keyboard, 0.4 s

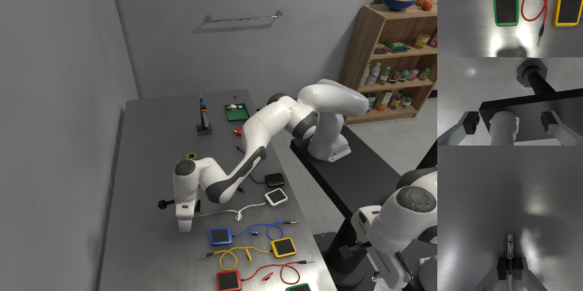R -138 957 613, -7 100 -1, -1 1 100, 9. L 417 772 350, 0 100 0, -16 0 99, 80. Camera 974, -1 69 73, 100 1 0

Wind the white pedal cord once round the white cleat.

R> z29
